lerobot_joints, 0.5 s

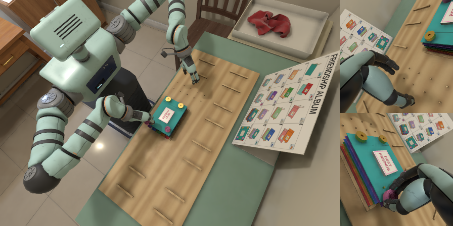R joints 114 67 -79 138 91 -86 106, 457 -73 879, 0 0 -100, 92 40 0, 20, tips 13 21 104, 18 53 105, 4 54 105. L joints 122 92 -93 128 98 -62 63, 522 209 903, 0 0 -100, -92 39 0, 57, tips 13 -4 104, 18 -74 105, 3 -74 105. Torso joints 103. Base. Camera 739 -164 1551, -29 24 -93, 84 53 -13
{"right_j1.pos": 113.9, "right_j2.pos": 67.3, "right_j3.pos": -78.6, "right_j4.pos": 138.4, "right_j5.pos": 90.5, "right_j6.pos": -85.9, "right_j7.pos": 105.5, "right_grip.pos": 24, "right_thumb_x.pos": 13.0, "right_thumb_y.pos": 21.0, "right_thumb_z.pos": 104.2, "right_index_x.pos": 18.4, "right_index_y.pos": 52.5, "right_index_z.pos": 105.1, "right_middle_x.pos": 3.5, "right_middle_y.pos": 53.8, "right_middle_z.pos": 105.5, "left_j1.pos": 121.6, "left_j2.pos": 92.3, "left_j3.pos": -93.2, "left_j4.pos": 128.2, "left_j5.pos": 97.5, "left_j6.pos": -62.1, "left_j7.pos": 63.3, "left_grip.pos": 71, "left_thumb_x.pos": 12.6, "left_thumb_y.pos": -4.3, "left_thumb_z.pos": 104.4, "left_index_x.pos": 18.0, "left_index_y.pos": -73.9, "left_index_z.pos": 105.2, "left_middle_x.pos": 3.2, "left_middle_y.pos": -73.8, "left_middle_z.pos": 105.2, "t1.pos": 103.0, "forward.pos": 0.0, "left.pos": 0.0, "turn_left.pos": 0.0}

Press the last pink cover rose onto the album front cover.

{"right_j1.pos": 120.7, "right_j2.pos": 60.0, "right_j3.pos": -84.4, "right_j4.pos": 134.3, "right_j5.pos": 95.7, "right_j6.pos": -97.4, "right_j7.pos": 129.0, "right_grip.pos": 6, "right_thumb_x.pos": 15.9, "right_thumb_y.pos": 47.6, "right_thumb_z.pos": 94.3, "right_index_x.pos": 17.0, "right_index_y.pos": 35.6, "right_index_z.pos": 98.2, "right_middle_x.pos": 3.9, "right_middle_y.pos": 43.7, "right_middle_z.pos": 101.4, "left_j1.pos": 121.7, "left_j2.pos": 92.2, "left_j3.pos": -93.1, "left_j4.pos": 128.3, "left_j5.pos": 97.5, "left_j6.pos": -62.2, "left_j7.pos": 63.5, "left_grip.pos": 71, "left_thumb_x.pos": 12.6, "left_thumb_y.pos": -4.8, "left_thumb_z.pos": 104.4, "left_index_x.pos": 18.0, "left_index_y.pos": -73.8, "left_index_z.pos": 105.2, "left_middle_x.pos": 3.2, "left_middle_y.pos": -74.0, "left_middle_z.pos": 105.2, "t1.pos": 102.9, "forward.pos": 0.0, "left.pos": 0.1, "turn_left.pos": 0.0}
